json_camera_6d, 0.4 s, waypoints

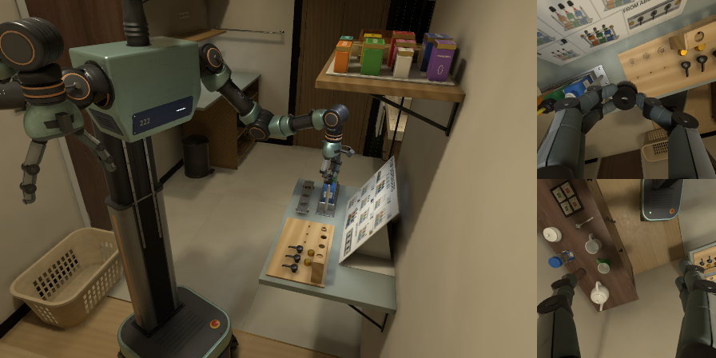R -366 -2 640, -3 86 51, 57 -40 72, 126, tips 0 -75 146, 12 74 147, -12 74 147. L 226 -12 1291, -1 85 52, -63 40 -66, 21, tips 0 18 145, 12 -19 147, -12 -20 146. Base. Camera 882, 3 -86 -51
{"right": {"position": [-0.366, -0.002, 0.640], "rotation": [-0.823, -0.307, 0.477, 0.567, -0.404, 0.718], "gripper": 0.126, "thumb": [0.000, -0.075, 0.146], "index": [0.012, 0.074, 0.147], "middle": [-0.012, 0.074, 0.147]}, "left": {"position": [0.226, -0.012, 1.291], "rotation": [0.773, 0.336, -0.538, -0.634, 0.397, -0.663], "gripper": 0.021, "thumb": [0.000, 0.018, 0.145], "index": [0.012, -0.019, 0.147], "middle": [-0.012, -0.020, 0.146]}, "base": [0.000, 0.000, 0.000]}

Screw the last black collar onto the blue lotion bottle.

{"right": {"position": [-0.366, -0.003, 0.641], "rotation": [-0.823, -0.308, 0.477, 0.567, -0.403, 0.719], "gripper": 0.126, "thumb": [0.000, -0.075, 0.146], "index": [0.012, 0.074, 0.147], "middle": [-0.012, 0.074, 0.147]}, "left": {"position": [0.240, -0.037, 1.364], "rotation": [0.997, 0.002, 0.074, 0.062, 0.536, -0.842], "gripper": 0.006, "thumb": [0.000, 0.003, 0.139], "index": [0.012, -0.006, 0.141], "middle": [-0.012, -0.007, 0.141]}, "base": [0.000, 0.000, 0.000]}
